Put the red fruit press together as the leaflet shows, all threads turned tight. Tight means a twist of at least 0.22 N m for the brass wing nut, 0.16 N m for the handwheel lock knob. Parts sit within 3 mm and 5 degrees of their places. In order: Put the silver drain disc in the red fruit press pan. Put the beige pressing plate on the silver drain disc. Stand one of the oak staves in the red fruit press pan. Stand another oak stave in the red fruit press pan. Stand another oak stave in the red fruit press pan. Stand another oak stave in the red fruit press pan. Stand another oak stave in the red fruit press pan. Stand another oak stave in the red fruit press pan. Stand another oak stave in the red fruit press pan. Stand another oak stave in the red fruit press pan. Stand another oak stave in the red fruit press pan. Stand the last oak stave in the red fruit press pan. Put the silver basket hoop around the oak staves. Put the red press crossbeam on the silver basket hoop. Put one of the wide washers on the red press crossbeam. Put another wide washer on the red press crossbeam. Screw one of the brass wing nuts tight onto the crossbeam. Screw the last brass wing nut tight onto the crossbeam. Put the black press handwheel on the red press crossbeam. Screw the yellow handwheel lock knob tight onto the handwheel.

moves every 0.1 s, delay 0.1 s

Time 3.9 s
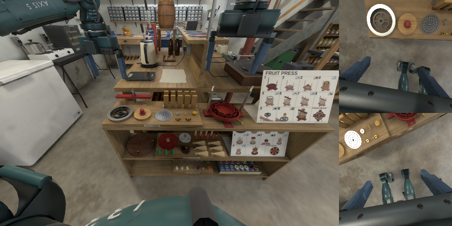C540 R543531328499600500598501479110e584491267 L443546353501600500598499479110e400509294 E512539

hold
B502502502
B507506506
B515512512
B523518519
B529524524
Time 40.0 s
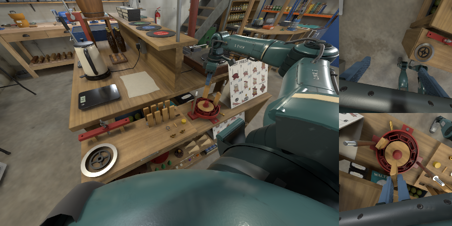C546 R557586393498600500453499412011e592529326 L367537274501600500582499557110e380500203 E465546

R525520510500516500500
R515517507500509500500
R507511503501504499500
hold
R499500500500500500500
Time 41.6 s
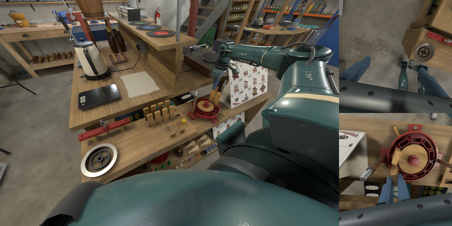C546 R570597398499600501431499428011e592531327 L367537274501600500582499557110e381500203 E465546

R500506500
R500506500
R500505500
R500504500
R500505500
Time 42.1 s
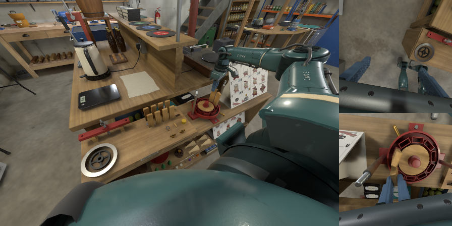C546 R570600398499600501431499428011e591532327 L367537274501600500582499557110e381500203 E465546

R500505500
R500505500
R500504500
hold
hold
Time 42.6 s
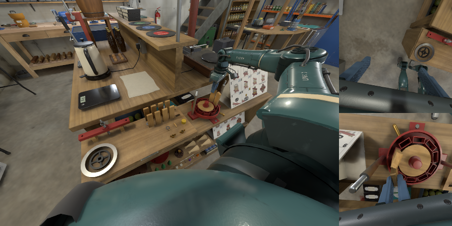C546 R570603398499600501431500428011e591532327 L367537274501600500582499557110e381500203 E465546

R500501500500500500515
hold
hold
hold
R499498500
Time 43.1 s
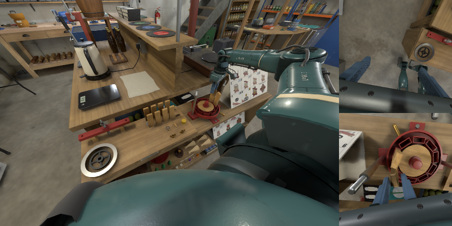C546 R570603398499600501431500428026e591532327 L367537274501600500582499557110e381500203 E465546

R498488500500499500500
R496476498500498500500
R488469493500493500500
R477467489500488500500
R464468483500481500500
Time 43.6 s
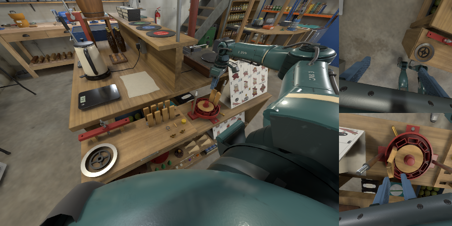C546 R566592396498600501437500423026e593531326 L367537274501600500582499557110e381500203 E465546

R454471477499475500500
R447476474499471500500
R444483473500469500500e490488506
R443494473500469500500
R443505473500469500500
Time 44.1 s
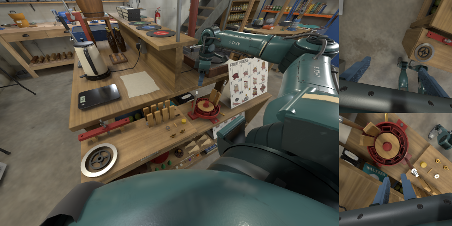C546 R539579383499600501483501402026e591526327 L367537274501600500582499557110e381500203 E465546

R443517472499470500500
R445525473499471501500
R451532476500474501500
R460536481500478501500
R472534487500485501500
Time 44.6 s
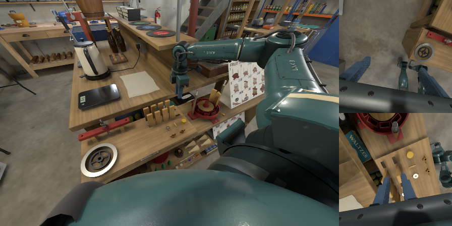C546 R510592369499600501536501407026e578525335 L367537274501600500582499557110e381500203 E465546

R483527492500491500500e484503507
R493514496500496500500
R498504499
hold
hold
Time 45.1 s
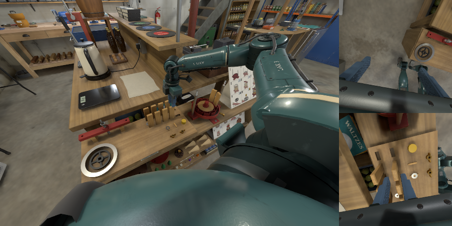C546 R503603369499600500548501412026e571529341 L367539275501600500581499558110e382502204 E465546

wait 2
R500508501
R500516501
R500519500
R500516500
R501509500
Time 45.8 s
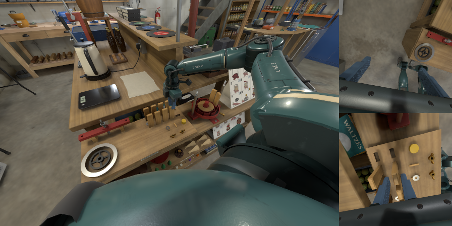C546 R503609369499600500547501412026e570531342 L367539275501600500581499558110e382502204 E465546

R500503500500500500474
hold
hold
hold
hold
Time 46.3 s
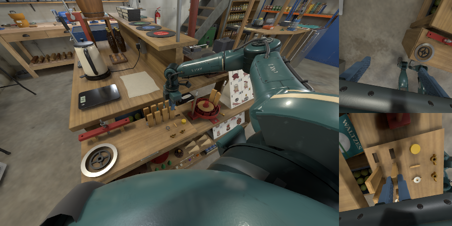C546 R503611369499600500547501412011e569532342 L367539275501600500581499558110e382502204 E465546

hold
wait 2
R500487500
R501474500
R505471498500499500500
R512475496500497500500
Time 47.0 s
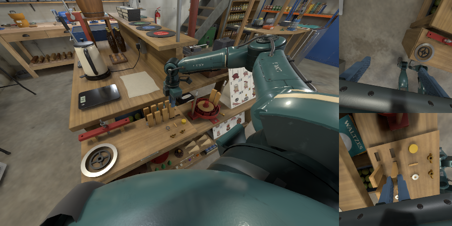C546 R503604369499600500548501412011e570530342 L367539275501600500581499558110e382502204 E465546

R524481494500494500500
R536486492499491500500
R547490492499488500500
R555493493500487500500
R558496498500486500500
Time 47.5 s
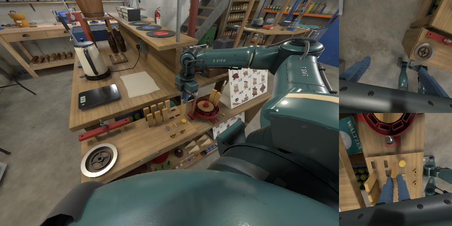C546 R522596365498600500561501421011e587530334 L367539275501600500581499558110e382502204 E465546

R559498503500486499500
R558500509500486499500
R557501515500485499500
R555502521500485499500
R552503524500486499500
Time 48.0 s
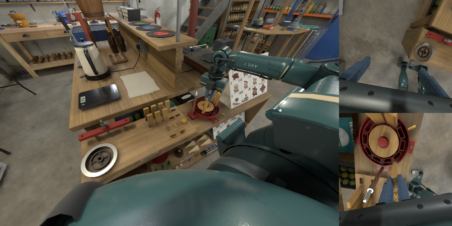C546 R553595370498600501580502440011e606538317 L367539275501600500581499558110e382502204 E465546

R544503524500487500500
R535503522500489500500
R524503517501493499500
R514502511501496499500
R506501506
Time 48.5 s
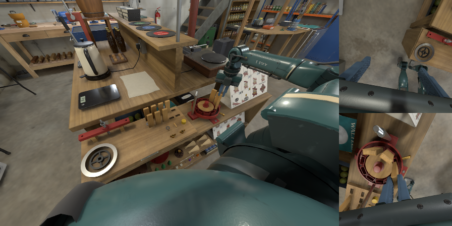C546 R573597381499600501590502456011e608539313 L367539275501600500581499558110e382502204 E465546

R501500502500499500500
hold
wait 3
R499501500
R499503500
R500504500
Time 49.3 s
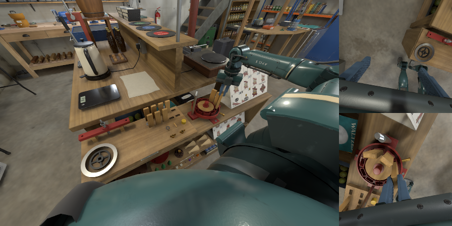C546 R574597382499600501591502458011e607539314 L367539275501600500581499558110e382502204 E465546

R500505500
R500505500
R500505500
R500505500
R500505500
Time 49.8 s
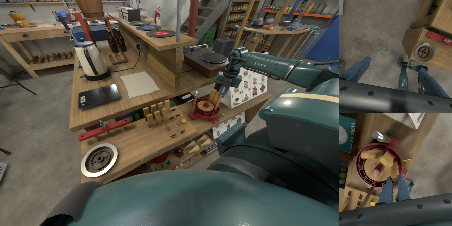C546 R573600382499600501591502458011e607539314 L367539275501600500581499558110e382502204 E465546

R500506500
R500506500
R500505500
R500505500501500500500
R500505500
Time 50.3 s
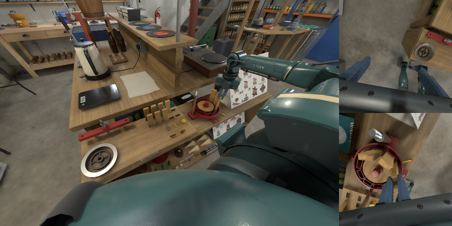C546 R573603382499600501591502458011e607539315 L367539275501600500581499558110e382502204 E465546

R500505500
R500504500
R500504500
hold
hold
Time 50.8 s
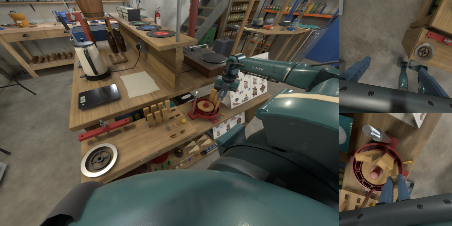C546 R573605382499600502591502458011e607539315 L367539275501600500581499558110e382502204 E465546

hold
R500501500500500500515
hold
hold
hold
hold
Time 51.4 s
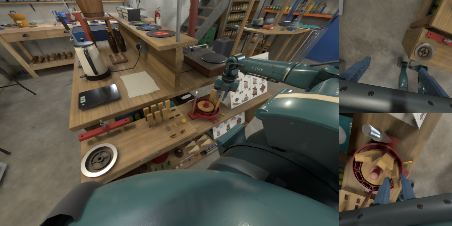C546 R573605382499600501591502458026e607539315 L367539275501600500581499558110e382502204 E465546

hold
R498493498500501500500
R494480493500502500500
R485468487500504500500
R473461481500507500500
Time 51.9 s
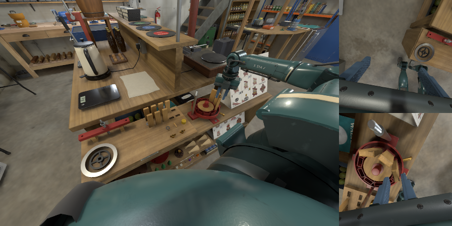C546 R571600380499600502590502456026e608539314 L367539275501600500581499558110e382502204 E465546

R460461481499510500500
R447468484499513500500
R439477491499514500500
R436486497499514501500
R436497503500515501500e464484534
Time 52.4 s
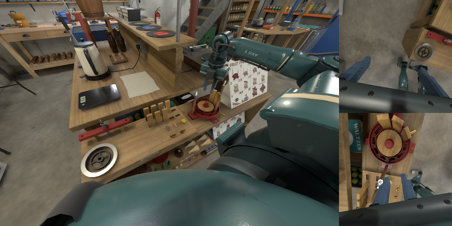C546 R545583372499600501578501438026e603536320 L367539275501600500581499558110e382502204 E465546

R437509507500515500500e459484534
R438517511500515500500
R438523514500514501500
R443527515500513501500
R451531513500512501500
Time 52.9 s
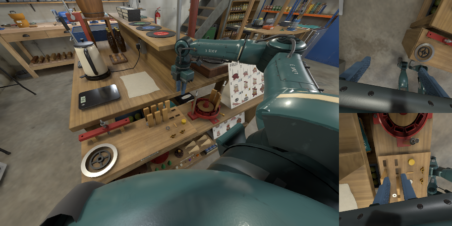C546 R511590377499600500558501419026e579530338 L367540275501600500581499558110e382503204 E465546

R463531511500509501500
R476528508501506501500
R488521505
hold
R500502501500500500500
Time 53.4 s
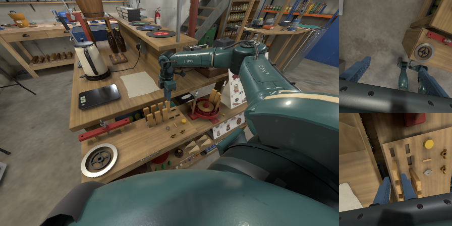C546 R496603381499600500548501412026e561534344 L367540275501600500581499558110e382502204 E465546

hold
hold
R500508501
R500516501
R500519500
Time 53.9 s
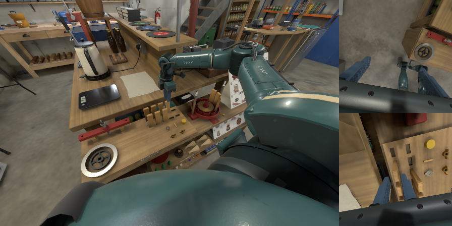C546 R496606381499600500548501412026e561535345 L367539275501600500581499558110e382503204 E465546

R501516500e498503501
R500510500
R500503500500501500474
hold
hold
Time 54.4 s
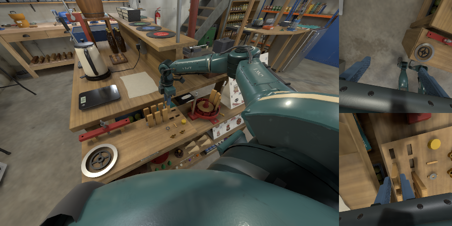C546 R496612381499600500547500412018e560538345 L367540275501600500581499558110e382503204 E465546

hold
hold
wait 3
R500491500
R500482500
R501478499
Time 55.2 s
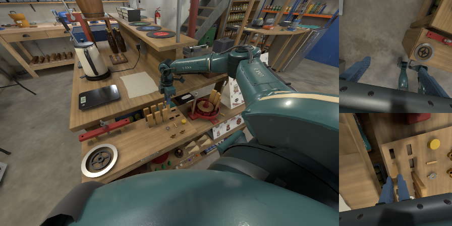C546 R496610381499600500547501412011e560537345 L367540275501600500581499558110e382503204 E465546

R505479499500501500500
R514482499500503500500
R524486499500506500500
R538489503500510500500
R548491508500512500500
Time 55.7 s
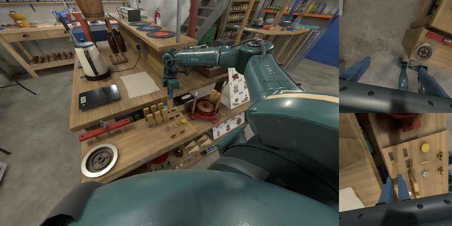C546 R502600381499600500543501410011e567533343 L367540275501600500581499558110e382503204 E465546

R554493514500514500500
R556495518500515500500
R556497522500515500500
R555498524499515499500
R554500526500515499500
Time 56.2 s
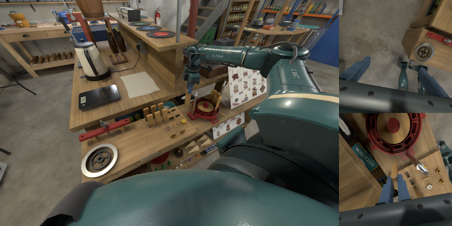C546 R531597389498600501518501402011e584534335 L367540275501600500581499558110e382503204 E465546

R552501526500515500500
R546501524500513500500
R538501520501511499500e498498501
R525502514501508499500
R515501509501505500500
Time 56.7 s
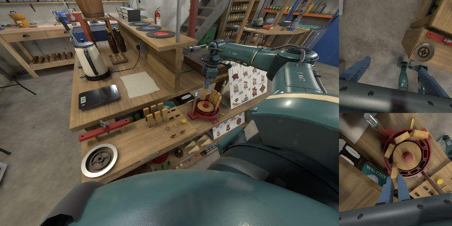C546 R557597402498600500492500400011e587535333 L367540275501600500581499558110e382503204 E465546

R507501504
hold
hold
hold
hold
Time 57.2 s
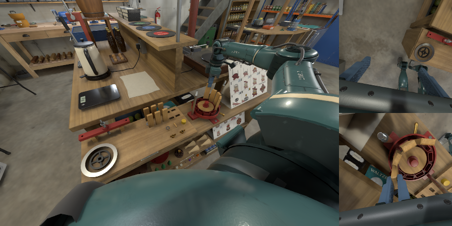C546 R561597405498600501488501401011e587534334 L367539275501600500581499558110e382502204 E465546

R500501500
R500502500
R500503501
R500505501
R500505500
R500505500
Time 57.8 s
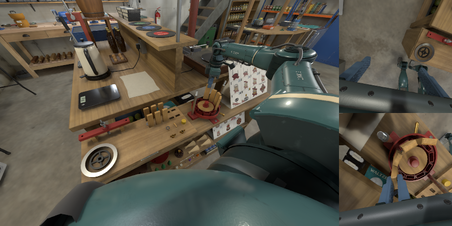C546 R561598405498600501488501401011e587535334 L367539275501600500581499558110e382502204 E465546

R500505500
R499505500
R500506500
R500506500
R500505500
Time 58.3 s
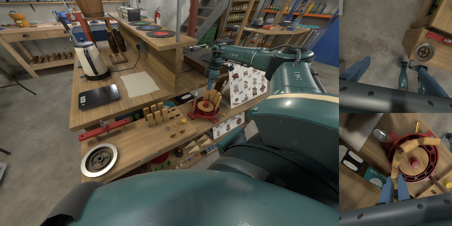C546 R561601405498600501488501401011e587536334 L367539275501600500581499558110e382502204 E465546

R500505500
R500505500
R500505500
R500505500
R500505500
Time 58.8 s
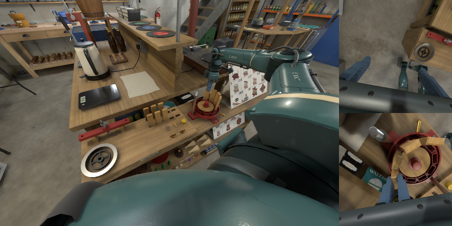C546 R561604405498600501488501401011e586536334 L367539275501600500581499558110e382502204 E465546

hold
R499501500
hold
R500501500499500500500
hold
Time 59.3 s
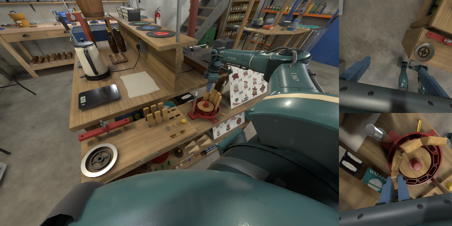C546 R561605405499600501488501401011e586537334 L367539275501600500581499558110e382502204 E465546

R500501500
R500501500500500500500
R500501500500500500515
hold
hold
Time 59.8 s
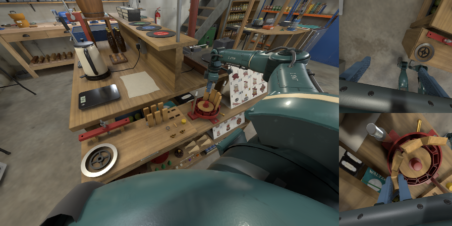C546 R561605405499600501488500401019e586537335 L367539275501600500581499558110e382502204 E465546

hold
R500495500
R500487500
R497482498500499500500
R492482495500498500500
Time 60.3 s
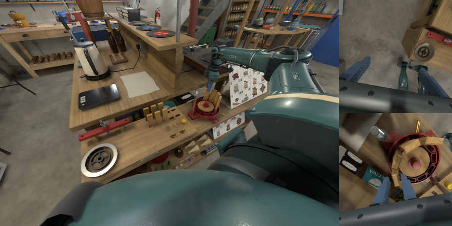C546 R561602405498600501488500401026e586536334 L367539275501600500581499558110e382502204 E465546

R483485490500496500500
R472490484500493500500
R462495478500490500500
R453498472500488500500
R448501469500486500500e493494504
